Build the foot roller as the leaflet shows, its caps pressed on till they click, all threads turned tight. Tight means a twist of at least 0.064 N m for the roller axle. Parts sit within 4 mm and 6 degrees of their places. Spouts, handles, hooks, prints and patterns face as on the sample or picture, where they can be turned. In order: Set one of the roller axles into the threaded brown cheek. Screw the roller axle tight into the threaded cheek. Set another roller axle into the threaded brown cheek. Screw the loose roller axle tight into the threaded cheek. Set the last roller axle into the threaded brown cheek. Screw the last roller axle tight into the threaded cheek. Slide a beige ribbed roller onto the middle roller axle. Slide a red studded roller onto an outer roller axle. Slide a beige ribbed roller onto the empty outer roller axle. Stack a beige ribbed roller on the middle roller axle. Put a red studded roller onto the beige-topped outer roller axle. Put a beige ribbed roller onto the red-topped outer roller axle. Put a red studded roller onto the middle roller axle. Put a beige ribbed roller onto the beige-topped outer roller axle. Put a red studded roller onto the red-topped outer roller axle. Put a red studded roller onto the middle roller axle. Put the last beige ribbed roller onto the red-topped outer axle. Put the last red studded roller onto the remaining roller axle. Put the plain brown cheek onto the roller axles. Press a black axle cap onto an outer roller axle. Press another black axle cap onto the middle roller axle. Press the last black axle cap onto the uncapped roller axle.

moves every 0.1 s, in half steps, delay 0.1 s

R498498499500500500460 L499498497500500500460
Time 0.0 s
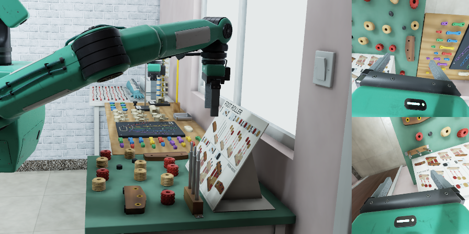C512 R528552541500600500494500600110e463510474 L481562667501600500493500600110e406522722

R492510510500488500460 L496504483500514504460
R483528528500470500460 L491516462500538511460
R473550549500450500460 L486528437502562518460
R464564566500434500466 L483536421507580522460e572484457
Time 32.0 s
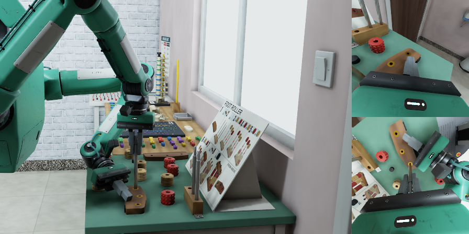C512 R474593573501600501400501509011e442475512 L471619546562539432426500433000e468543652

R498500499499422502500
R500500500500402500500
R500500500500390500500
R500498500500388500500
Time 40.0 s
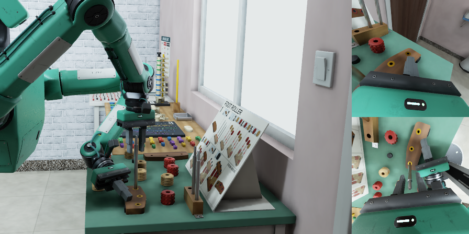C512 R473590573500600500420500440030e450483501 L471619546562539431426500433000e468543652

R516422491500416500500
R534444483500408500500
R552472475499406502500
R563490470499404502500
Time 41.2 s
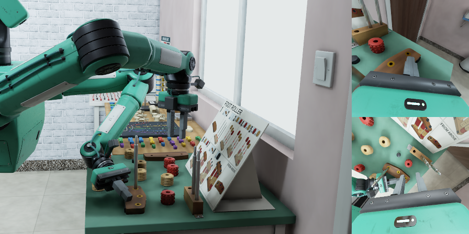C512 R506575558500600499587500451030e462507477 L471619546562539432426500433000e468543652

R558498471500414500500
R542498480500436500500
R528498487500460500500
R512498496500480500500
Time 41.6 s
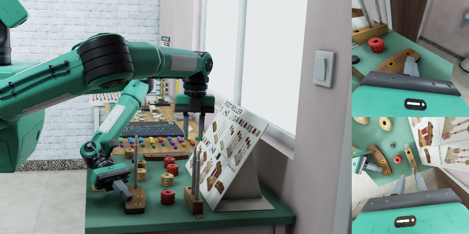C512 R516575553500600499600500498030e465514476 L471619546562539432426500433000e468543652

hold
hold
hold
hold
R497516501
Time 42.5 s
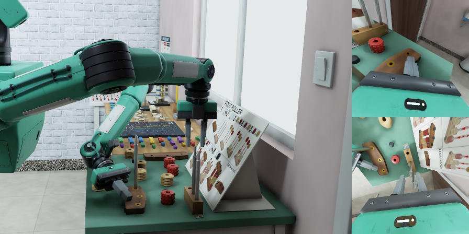C512 R518581553500600500600500507030e467518476 L471619546562539432426500433000e468543652

R500558500
R500538500
R498520499
R498506499
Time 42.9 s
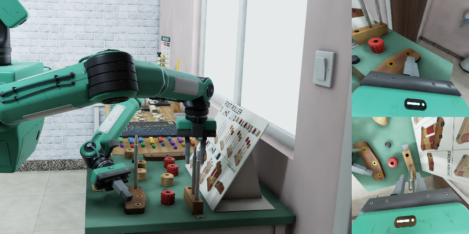C512 R518593553500600501600500507030e468522476 L471619546562539432426500433000e468543652

hold
hold
R499498502500502500470
hold
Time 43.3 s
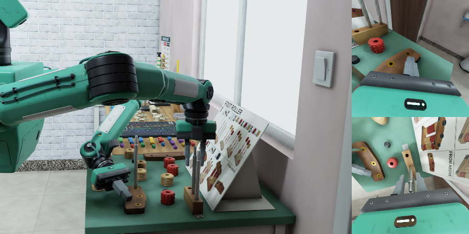C512 R518594553501600501600499507030e468523475 L471619546562539432426500433000e468543652

R499498502500500500500
hold
R498498499
hold
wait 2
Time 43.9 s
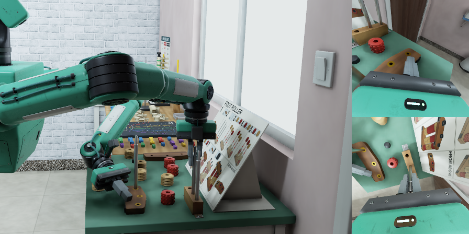C512 R518594553500600501600499507011e468523475 L471619546562539432426500433000e468543652

R500478500
R500456500500498500500
R498436499
R496434500500494500500
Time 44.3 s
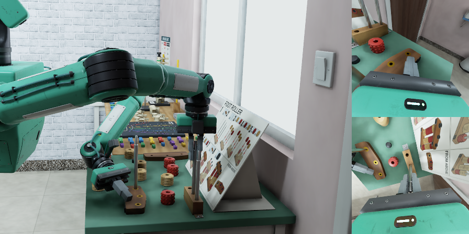C512 R518588553500600501600499508011e468521475 L471619546562539432426500433000e468543652

R487446501500480500500
R473468503500460500500
R459488506500438500500e495498490
R450500507500422500500e496504488
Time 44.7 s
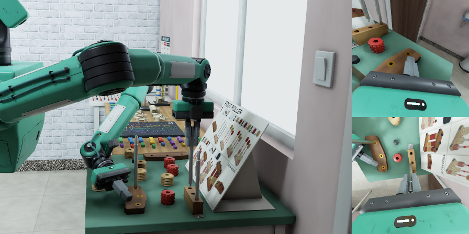C512 R515579553501600501596499527011e466517474 L471619546562539432426500433000e468543652

R445508509499414502500e499510487
R443510508499410502500e501516487
R443510508500410500500e501516487
R443510508500410500500e501518487
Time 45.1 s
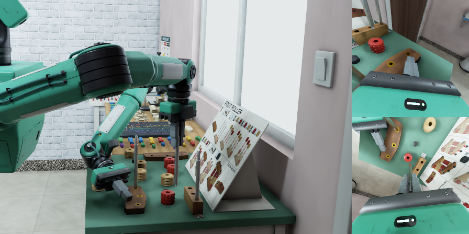C512 R503581555500600501562499579011e465519471 L471619546562539431426500433000e468543652

R443508508500410500500e502516490
R443510508499410502500e503518493
R445508509500410500500e502516494
R446508507500412500500e502516494
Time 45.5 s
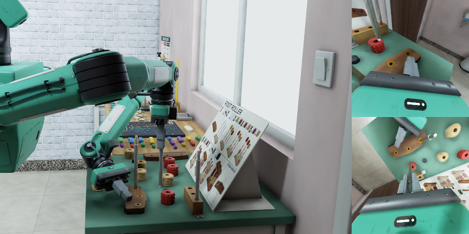C512 R493583556500600500509500600011e465522468 L471619546562539432426500433000e468543652

R448508506500418500500e503514497
R450508507499424502500e504514500
R459508506500436500500e504512501
R470508506500450500500
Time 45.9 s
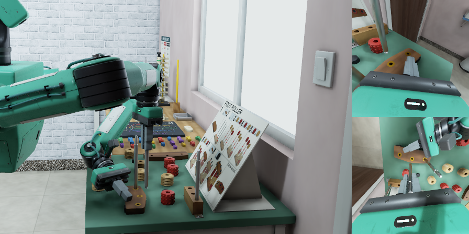C512 R481585558500600500446500584011e465524467 L471619546562539432426500433000e468543652

R482510502500470500500
R489512500500486500500
R496510500500496500500
R497506501
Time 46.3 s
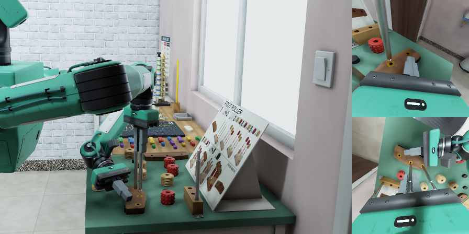C512 R478587558500600500431500572011e465526466 L471619546562539432426500433000e468543652

R499502502
hold
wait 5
R498502499
R498506499
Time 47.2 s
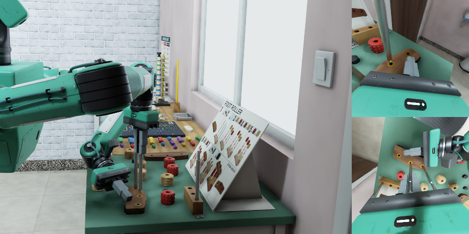C512 R478588558500600500431500572011e466527467 L471619546562539432426500433000e468543652

R496510499
R496512499
R498514499
R500512500
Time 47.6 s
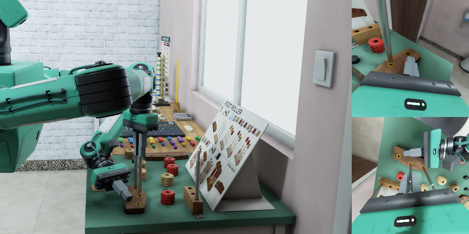C512 R478590558500600500431500572011e466528466 L471619546562539432426500433000e468543652

R500508500
hold
hold
R498502499500522500500
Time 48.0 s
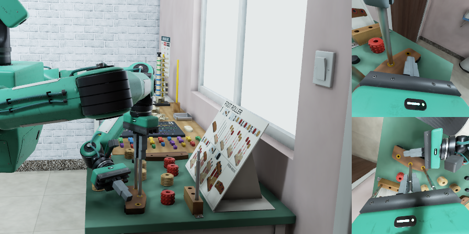C512 R478592558500600500431500572011e466529466 L471619546562539432426500433000e468543652

R498502499500548500500
R498502499500576500500e498488506
R498502499500598500500
R498502499498610499500e497480503
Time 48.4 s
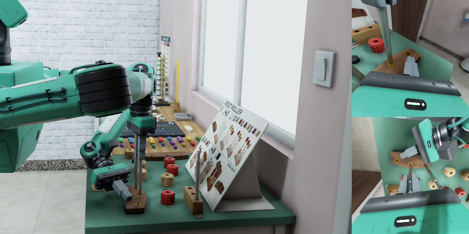C512 R478592558500600500456500590011e466528466 L471619546562539432426500433000e468543652

R498502499498612499500
R498502499498610499500e496478505
R499502497498612499500
R499502497498612499500
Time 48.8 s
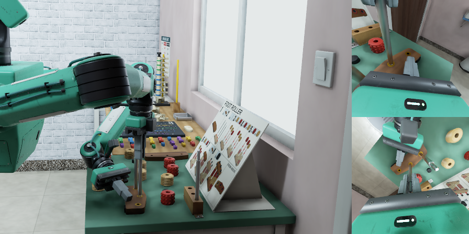C512 R478592558500600501542500591011e465523467 L471619546562539432426500433000e468543652

R499502497498610499500e495478507
R497502497498612499500
R497502497498612499500
R497502497498612499500e495476509
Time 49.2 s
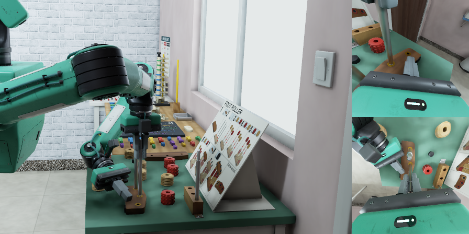C512 R478592558500600501594499533011e464519468 L471619546562539431426500433000e468543652

R497502497497610501500
R497502497497610501500e494474510
R497504497497612501500
R495504496498612499500e493472512
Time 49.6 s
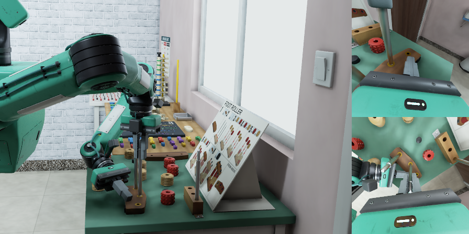C512 R478592558500600501590500456011e462514470 L471619546562539431426500433000e468543652

R495504496500612500500
R495504496499610502500e492472514
R497504497499612502500
R496504499497612501500
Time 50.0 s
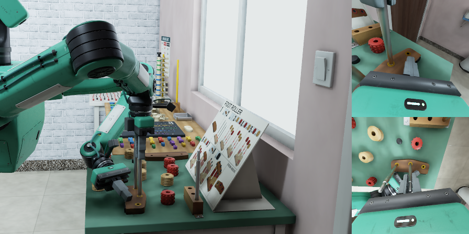C512 R478592558501600501540500409011e460508471 L471619546562539432426500433000e468543652

R496504499497610501500e490470520
R496504499497610501500
R494504498498612499500
R494504498498612499500e487464527
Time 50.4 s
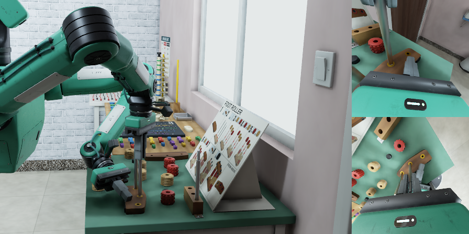C512 R478592558500600501453501412011e458501475 L471619546562539431426500433000e468543652

R496504499497608501500
R496506499497590501500
R496504500497566501500
R496504500497536501500
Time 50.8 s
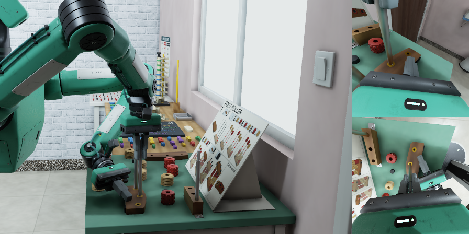C512 R478592558500600501407501462011e455494478 L471619546562539432426500433000e468543652

hold
hold
R500498500500500500500
hold
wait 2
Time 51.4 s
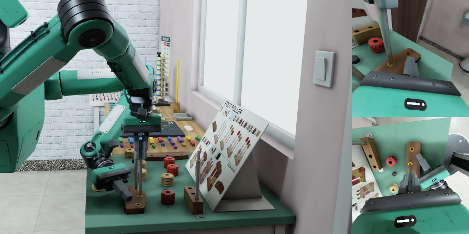C512 R478592558500600501404500472011e454493480 L471619546562539432426500433000e468543652

R496502500498476499510
R494504500498450499500
R496504500500422500500
R498502499499400502500
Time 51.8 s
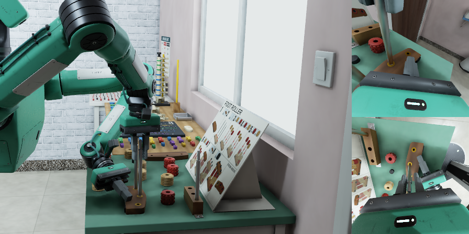C512 R478592558500600500410500457021e455494479 L471619546562539432426500433000e468543652

R500500500500390500500
R500498500500388500500e516536480
R500498500500388500500
R499498502500388500500
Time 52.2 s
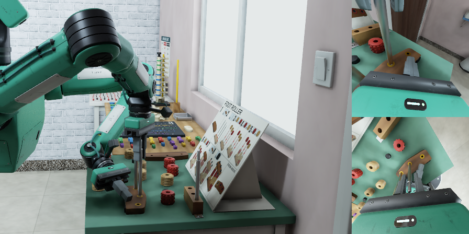C512 R478592558500600500474500404021e458502474 L471619546562539432426500433000e468543652

R500500500500388500500e512534485
R498500499499386502500
R498500499499386502500
R499500502502388501500e509528488
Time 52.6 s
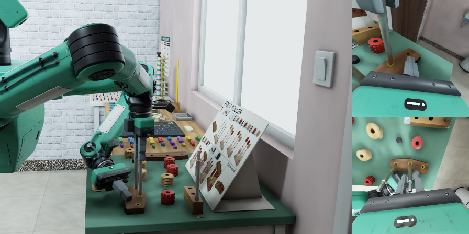C512 R478592558500600500552500415021e461509472 L471619546562539432426500433000e468543652

R500500500502388501500
R498498499500386500500
R498500499500386500500e509528493
R500500500500388500500
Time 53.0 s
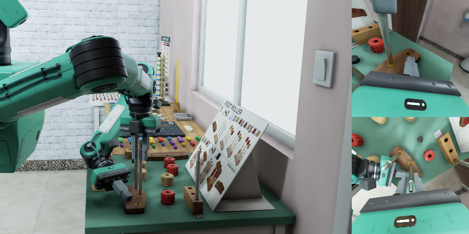C512 R478592558500600500598500480021e463515469 L471619546562539432426500433000e468543652

R499498502500388500500
R497500501500388500500e508526497
R500500500500388500500
R500500500499388502500
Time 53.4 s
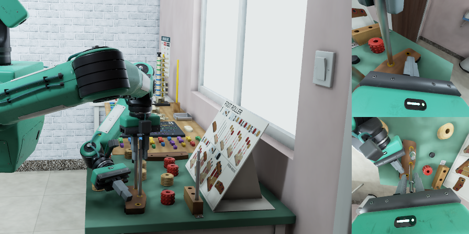C512 R478593558501600500582499557021e464520468 L471619546562539432426500433000e468543652

R500500500499388502500e506520500
R497498501500386500500
R498498499500386500500
R498500499500388500500e505520498
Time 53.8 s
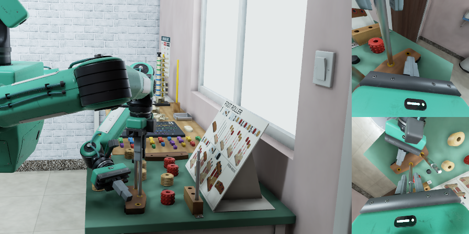C512 R478592558500600500516500599021e465524467 L471619546562539432426500433000e468543652

R500500500500388500500
R499498502500390500500
R499500502500410500500
R500500500500438500479e502508501
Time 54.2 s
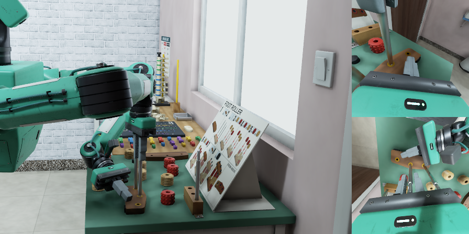C512 R478593558500600500441500581021e466529466 L471619546562539432426500433000e468543652

R498498499500486500500
R498498499500532500500
R498498499498572499500
R498498499498596499500e498484506
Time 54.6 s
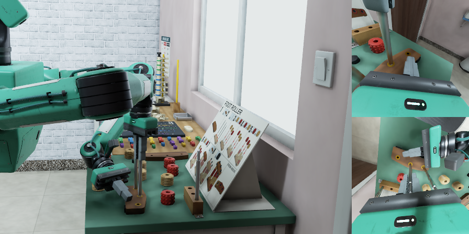C512 R478593558500600501440500580011e466529466 L471619546562539432426500433000e468543652

R498498499500608500500
R498498499500608500500e496480505
R498498499498608499500
R498500499498608499500
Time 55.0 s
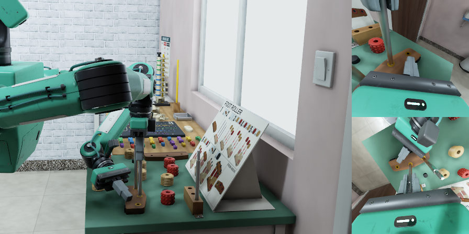C512 R478593558500600501512499599011e466526467 L471619546562539432426500433000e468543652

R499498497500608500500e495478507
R499498497500608500500
R499500497498608499500
R497500497497608501500e496478509
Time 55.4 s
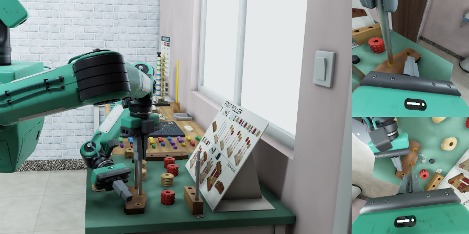C512 R478593558501600501578499562011e465522467 L471619546562539432426500433000e468543652

R497500497499608502500
R497500497499608502500
R497500497499610502500e495476509
R497500497499608502500
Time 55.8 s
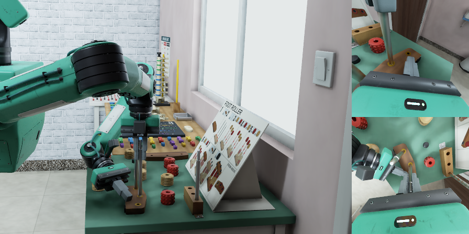C512 R478593558501600501599499490011e463517468 L471619546562539432426500433000e468543652

R495500496499608502500
R494500498499608502500e493476512
R494500498499608502500
R494500498499610502500
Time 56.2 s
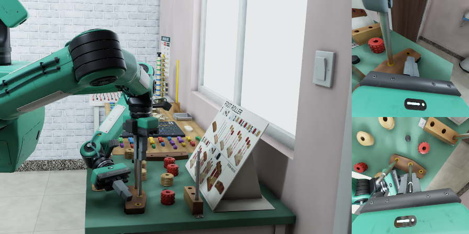C512 R478593558501600501564500423011e462512470 L471619546562539431426500433000e468543652

R496500499499608502500e492474514
R496502499499608502500
R496502499499608502500
R496502499499608502500e490468522
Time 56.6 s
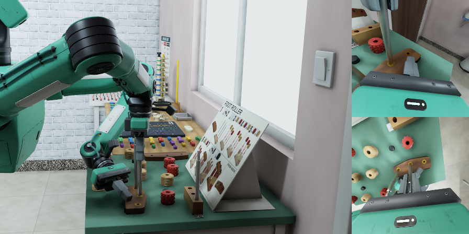C512 R478593558501600501501501400011e460506472 L471619546562539431426500433000e468543652

R496502500497608501500
R496502500497608501500
R496500500497608501500
R496500500497604501500
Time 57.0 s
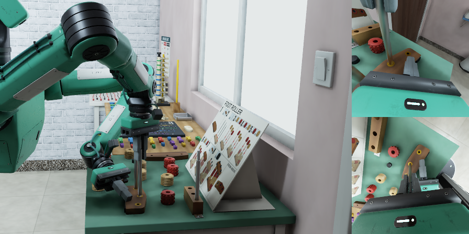C512 R478593558501600501430501429011e457499476 L471619546562539431426500433000e468543652

R496500500497588501500
R496500500497564501500e492474527
R496500500497534501500
hold
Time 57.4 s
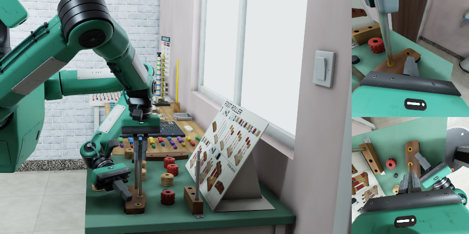C512 R478593558501600501401501487011e454493480 L471619546562539432426500433000e468543652

hold
R500498500500500500500
hold
hold
R497498501
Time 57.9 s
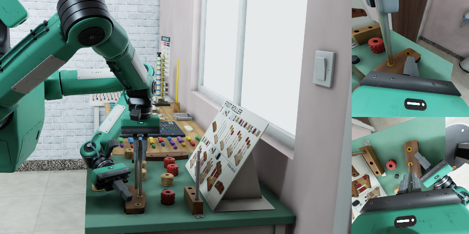C512 R478593558501600501401501489011e454492480 L471619546562539432426500433000e468543652

R497498501500498500510
R496500500497482501500
R497500501497460501500
R497500501499432502500
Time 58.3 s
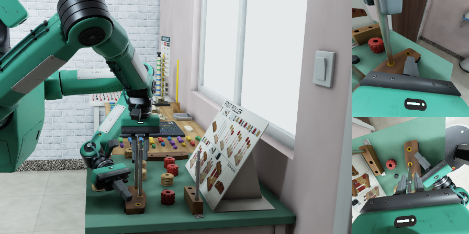C512 R478593558501600501401501484021e454492480 L471619546562539432426500433000e468543652

R500500500500408500500
R499500497500396500500
R498500499500392500500
R499500502500392500500e516536485
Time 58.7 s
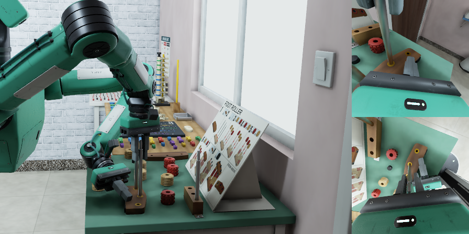C512 R478593558500600500427500431021e457499476 L471619546562539432426500433000e468543652

R499500502500392500500
R500498500499392502500
R498498499499392502500e511532487
R500500500502392501500
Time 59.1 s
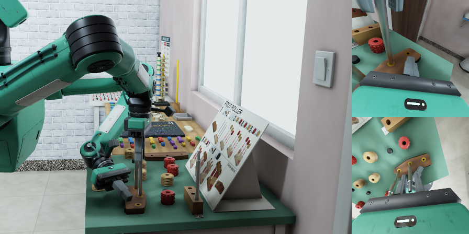C512 R478593558500600500497500400021e460506473 L471619546562539432426500433000e468543652

R498500499502392501500
R500500500500392500500e510526491
R499500502500392500500
R499498502500392500500
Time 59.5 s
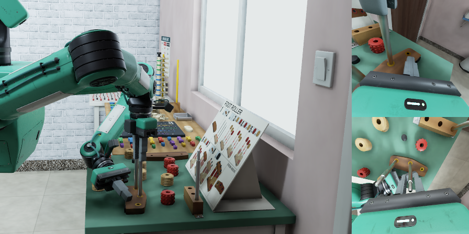C512 R478593558500600500561500420021e462512470 L471619546562539432426500433000e468543652

R498500499500392500500e507526492
R498500499500392500500
R500498500500392500500
R500498500500392500500e506522496
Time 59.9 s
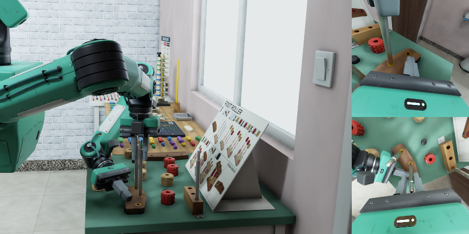C512 R478593558500600500600500496021e464517469 L471619546562539432426500433000e468543652

R500500500500392500500
R497500501499394502500
R497500501499392502500e507522498
R500498500500392500500
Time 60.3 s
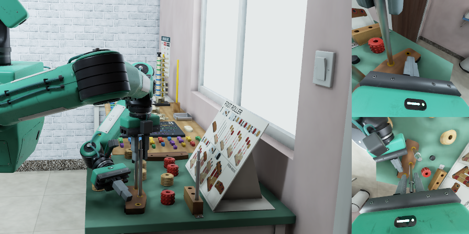C512 R478593558500600500574500567021e465522468 L471619546562539432426500433000e468543652

R500498500500392500500
R498500499500392500500e505520498
R499500502500392500500
R498500499500392500500
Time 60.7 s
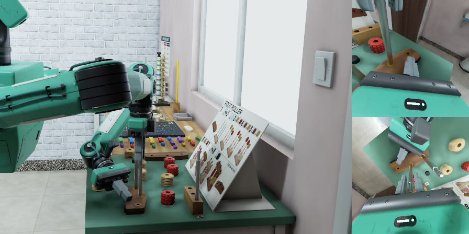C512 R478593558500600500505500600021e466526467 L471619546562539432426500433000e468543652

R500498500499394502500e504516500
R500500500499410502500
R499498502500434500479
R497500501500478500500
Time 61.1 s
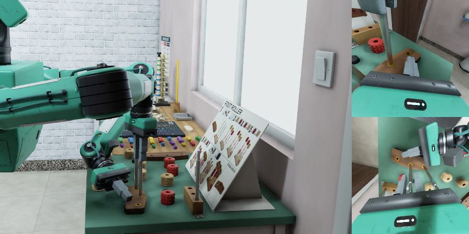C512 R478593558500600500437500578021e466529466 L471619546562539432426500433000e468543652

R497500501500524500500
R497500501500564500500e497488501
R497500501501592498500
R497500501498606499500
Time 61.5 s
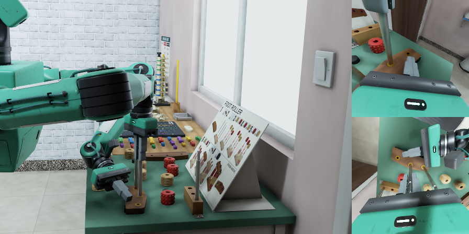C512 R478593558500600500444500583011e466529466 L471619546562539432426500433000e468543652

R498500499500608500500e497482507
R498500499500608500500
R498500499498608499500
R498500499498606499500e498482506
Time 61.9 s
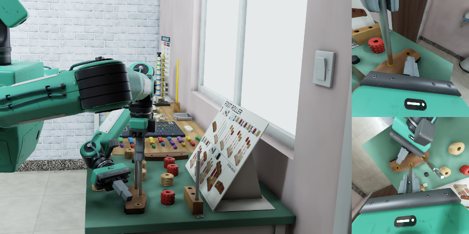C512 R478593558500600501518499598011e465525467 L471619546562539432426500433000e468543652

R499500497498608499500
R499500497498608499500
R499500497498608499500e495478507
R497500497498608499500
